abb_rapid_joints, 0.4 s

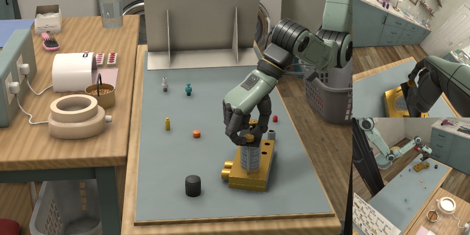R joints -40 14 105 -18 -86 25, 545 324 141, 1 -2 -100, 99 17 0, 8, tips 18 37 130, 28 74 132, 8 54 84, -14 50 75. Torso joints 793. Base. Camera 1059 1447 808, -26 -86 -44, -95 31 -3
MoveAbsJ [-39.8,13.6,104.9,-18.4,-85.9,25.4], vmax, fine, tool0;
g_MoveTo 7.9;
Set_thumb [17.7,36.7,129.5];
Set_index [27.7,73.8,131.6];
Set_middle [7.9,53.6,83.8];
Set_ring [-13.6,50.2,75.4];
Set_torso [792.6];
Set_base [0.0,0.0,0.0];

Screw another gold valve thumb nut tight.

MoveAbsJ [-39.8,13.7,104.8,-18.4,-85.9,25.5], vmax, fine, tool0;
g_MoveTo 11.4;
Set_thumb [23.7,33.8,128.5];
Set_index [23.7,77.2,130.6];
Set_middle [7.9,53.6,83.5];
Set_ring [-13.5,50.2,75.1];
Set_base [-0.1,0.0,0.0];
